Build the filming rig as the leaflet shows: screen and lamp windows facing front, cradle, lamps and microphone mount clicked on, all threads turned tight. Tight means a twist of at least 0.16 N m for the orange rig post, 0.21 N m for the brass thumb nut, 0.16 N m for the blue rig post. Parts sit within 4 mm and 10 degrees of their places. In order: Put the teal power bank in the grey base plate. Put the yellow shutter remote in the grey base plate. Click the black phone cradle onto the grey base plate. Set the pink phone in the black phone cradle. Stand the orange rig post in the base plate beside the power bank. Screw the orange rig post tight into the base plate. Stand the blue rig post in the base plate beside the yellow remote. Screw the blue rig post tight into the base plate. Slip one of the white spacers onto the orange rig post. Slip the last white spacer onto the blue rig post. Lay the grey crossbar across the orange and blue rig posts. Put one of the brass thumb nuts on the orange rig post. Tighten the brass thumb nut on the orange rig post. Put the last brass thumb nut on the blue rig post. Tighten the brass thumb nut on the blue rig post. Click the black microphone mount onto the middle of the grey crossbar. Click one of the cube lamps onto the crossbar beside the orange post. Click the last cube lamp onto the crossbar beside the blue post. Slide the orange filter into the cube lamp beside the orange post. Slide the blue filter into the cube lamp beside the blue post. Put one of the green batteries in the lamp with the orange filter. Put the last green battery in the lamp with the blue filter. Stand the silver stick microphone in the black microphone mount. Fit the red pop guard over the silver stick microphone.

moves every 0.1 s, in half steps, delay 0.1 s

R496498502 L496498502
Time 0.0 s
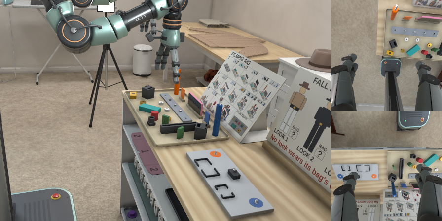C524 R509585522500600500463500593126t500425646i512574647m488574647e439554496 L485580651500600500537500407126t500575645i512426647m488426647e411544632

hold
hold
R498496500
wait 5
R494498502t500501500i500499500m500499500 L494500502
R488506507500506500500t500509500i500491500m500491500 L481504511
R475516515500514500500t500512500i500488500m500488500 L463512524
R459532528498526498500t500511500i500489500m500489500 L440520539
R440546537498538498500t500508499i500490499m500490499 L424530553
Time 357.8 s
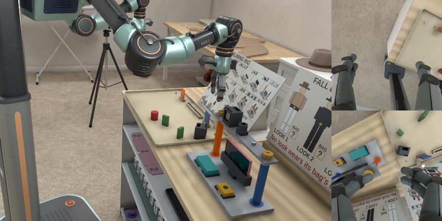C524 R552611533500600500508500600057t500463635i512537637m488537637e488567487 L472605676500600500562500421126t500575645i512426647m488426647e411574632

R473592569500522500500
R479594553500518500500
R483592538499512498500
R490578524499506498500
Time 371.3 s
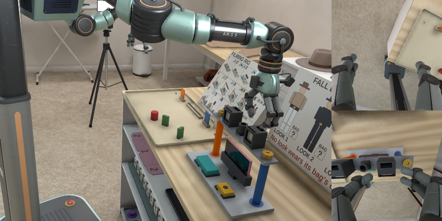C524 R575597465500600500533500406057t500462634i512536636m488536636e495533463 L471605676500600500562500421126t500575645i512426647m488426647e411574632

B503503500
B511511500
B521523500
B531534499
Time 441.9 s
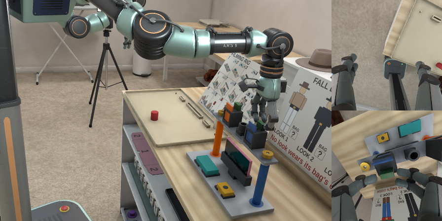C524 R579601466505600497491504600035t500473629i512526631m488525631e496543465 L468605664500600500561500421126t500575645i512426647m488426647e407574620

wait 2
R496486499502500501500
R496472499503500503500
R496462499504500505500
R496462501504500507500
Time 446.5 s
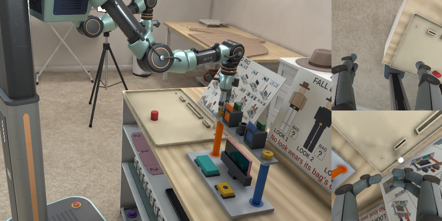C524 R565632562500600500531500595020t500481630i512518631m488518630e496574524 L481605673500600500561500421126t500575645i512426647m488426647e420574628

R488520530502504499500
R492512515502502499500
R497504503500502500500
hold
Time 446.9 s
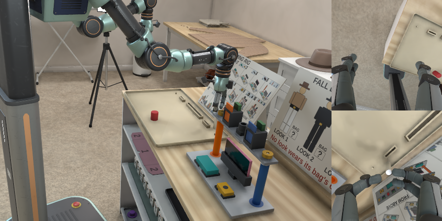C524 R564637568500600500534500594020t500481630i512518631m488518630e495574528 L481605673500600500561500421126t500575645i512426647m488426647e420574628

hold
R498498499
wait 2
R498498501
R500498500
R500498500
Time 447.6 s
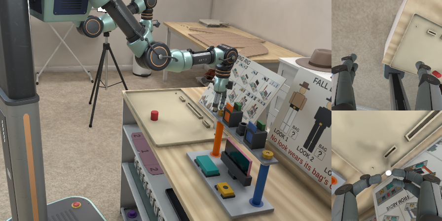C524 R564637568500600500534500594020t500481630i512518631m488518630e495574528 L481605673500600500561500421126t500575645i512426647m488426647e420574628

hold
hold
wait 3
R498514499
R498530501
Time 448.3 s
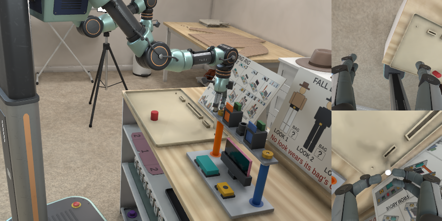C524 R564638568500600500534500594020t500481630i512518631m488518630e495573528 L481605673500600500561500421126t500575645i512426647m488426647e420574628

R498536501
R498532501
R498518501
hold
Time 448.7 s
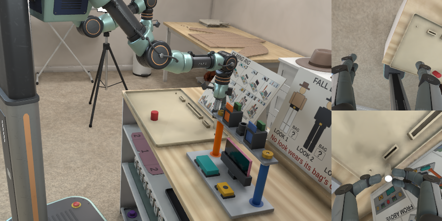C524 R564645568500600500534500594020t500481630i512518631m488518630e496573530 L481605673500600500561500421126t500575645i512426647m488426647e420574628

hold
R496496499t500505500i500496500m500496500
Ri500495500m500495500
Rt500505500i500495500
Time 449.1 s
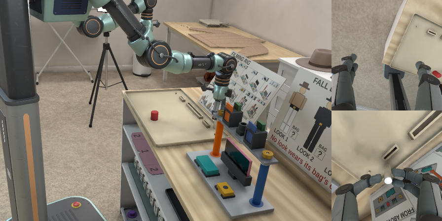C524 R564645568500600500534500594014t500484630i512515631m488515630e495573530 L481605673500600500561500421126t500575645i512426647m488426647e420574628

Rt500504500i500495500m500495500
Ri500496500m500496500
Rt500499499i500499499m500499499
Rt500502497i500498498m500498498
Rt500505496i500496497m500496497
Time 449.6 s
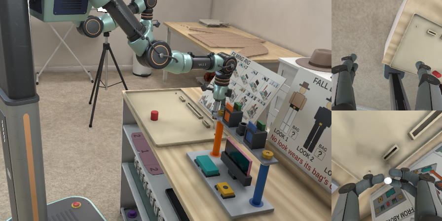C524 R564645568500600500534500594009t500486629i512512630m488512630e495573530 L481605673500600500561500421126t500575645i512426647m488426647e420574628

Rt500506496
Rt500506497i500494498m500494498
hold
hold
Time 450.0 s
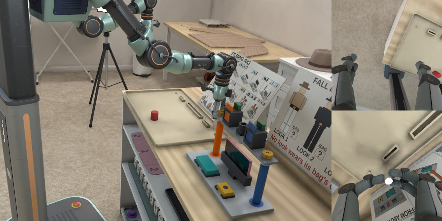C524 R564645568500600500534500594007t500487628i512511630m488511630e495573530 L481605673500600500561500421126t500575645i512426647m488426647e420574628

Rt500506497i500494497
R498494499
R499478496
R501458489
R509442466
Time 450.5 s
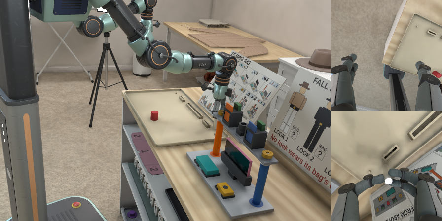C524 R565642568500600500534500594007t500487629i512511631m488511630e495573528 L481605673500600500561500421126t500575645i512426647m488426647e420574628

R518436439
R524436414
R529442405
R532444398
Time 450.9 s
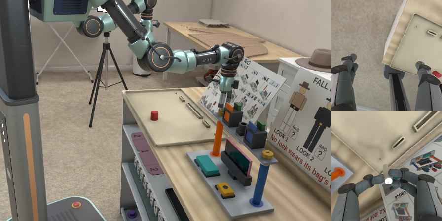C524 R569630554500600500534500594007t500487629i512511631m488511630e499572514 L481605673500600500561500421126t500575645i512426647m488426647e420574628

R532444400
R530444398
R530442398
R532442400
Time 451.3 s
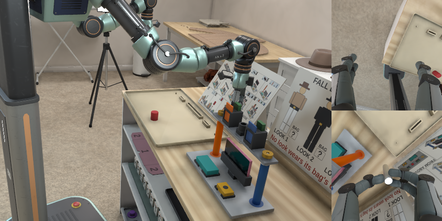C524 R576618532500600500534500594007t500487629i512511631m488511631e504565497 L481605673500600500561500421126t500575645i512426647m488426647e420574629

R531444402
R529444403
R530442398
R530442400
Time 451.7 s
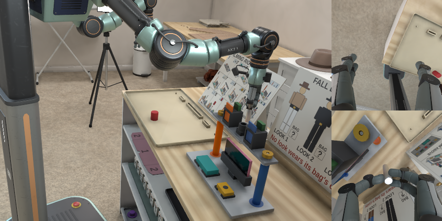C524 R584606510500600500534500594007t500487629i512511631m488511631e508554485 L481605672500600500561500421126t500575645i512426647m488426647e420574629

R529444403m500494496
R527446405
R525450412
R519460433
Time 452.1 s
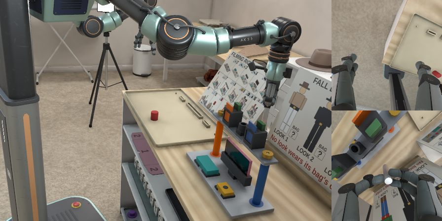C524 R591595489500600500534500594007t500487629i512511631m488511630e512544480 L481605672500600500561500421126t500575645i512426647m488426647e419574629

R509474458
R502486479
Rt500505498
hold
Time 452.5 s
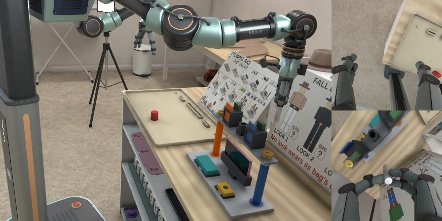C524 R593591481500600500534500594007t500487629i512511631m488511630e514540480 L481605673500600500561500421126t500575645i512426647m488426647e419574629

hold
hold
hold
R495496504
hold
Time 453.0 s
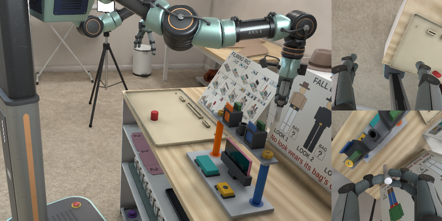C524 R593591481500600500534500594007t500487629i512511631m488511630e514541480 L481605673500600500561500421126t500575645i512426647m488426647e419574629

hold
hold
B497503500
B487510500
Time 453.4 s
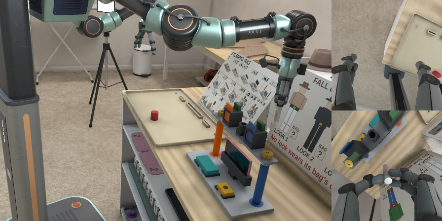C524 R593591482500600500534500594007t500487629i512511631m488511630e513541480 L481605673500600500561500421126t500575645i512426647m488426647e419574629

B474519500
B465525501
B462527501
B467524500
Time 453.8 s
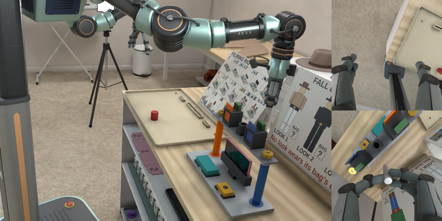C524 R580591482500600500534500594007t500487629i512511631m488511630e496541479 L467605672500600500562500421126t500575645i512426647m488426647e402574628

B479516500
hold
hold
hold
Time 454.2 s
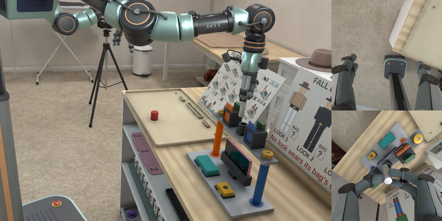C524 R569590482500600500534500594007t500487629i512511631m488511630e490541481 L456605672501600500562500421126t500575645i512426647m488426647e396573628

hold
hold
hold
hold
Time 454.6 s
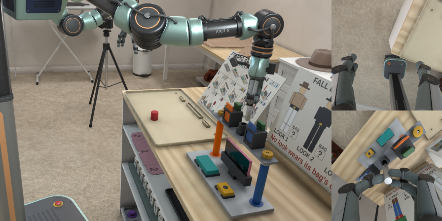C524 R570590481500600500534500594007t500487629i512511631m488511630e490541479 L457605672501600500562500421126t500575645i512426647m488426647e396574628

hold
hold
hold
R495500497
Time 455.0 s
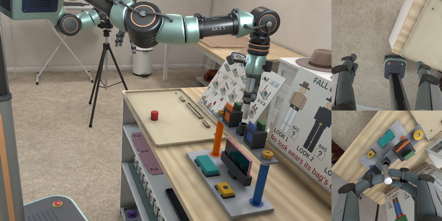C524 R570591482500600500534500594007t500487629i512511631m488511630e490541480 L457605672500600500562500421126t500575645i512426647m488426647e396574628

R491502496
R491504496500502500500
R495506497
R498508499t500505499i500494496m500493496
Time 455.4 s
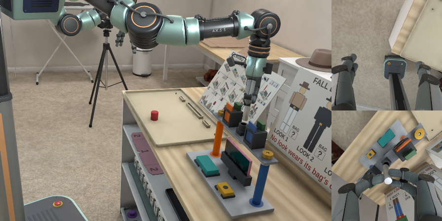C524 R569592481500600500535500594007t500487629i512511631m488511630e490541480 L457605672500600500562500421126t500575645i512426647m488426647e396574628

R498506499
hold
hold
hold
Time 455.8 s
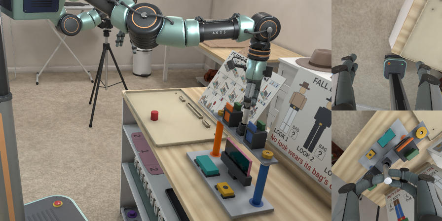C524 R570594480500600500535500594007t500487630i512511630m488511630e490541480 L457605672500600500562500421126t500575645i512426647m488426647e396574628

hold
hold
R496498501
hold
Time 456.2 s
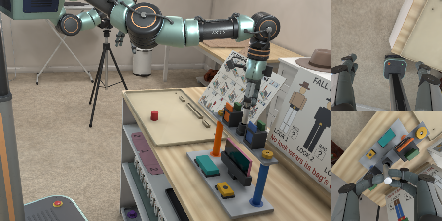C524 R570594480500600500535500594007t500487630i512511630m488511630e490541480 L457605672500600500562500421126t500575645i512426647m488426647e396574628

R494498500
hold
hold
hold
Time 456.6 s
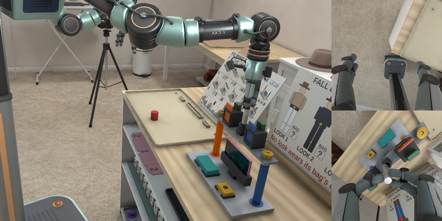C524 R570594480500600500535500594007t500487630i512511630m488511630e490541480 L457605672500600500562500421126t500575645i512426647m488426647e396574628

hold
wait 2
R496496501502500499500
R496498501508500498500
R496498499512500497500
